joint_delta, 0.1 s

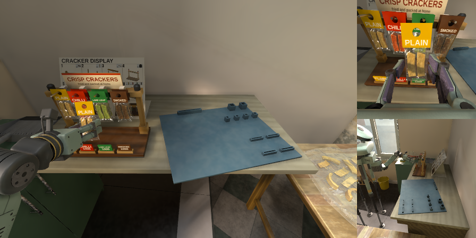R joints -89 63 55 134 105 66 -17, 706 120 176, 87 -32 -37, -33 -94 4, 57. Torso joints 606. Base. Head -20 36. Camera 238 -30 491, 76 -28 -59, -34 -94 0

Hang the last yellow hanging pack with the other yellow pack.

R479424502435479415656499 B500500500 E499500
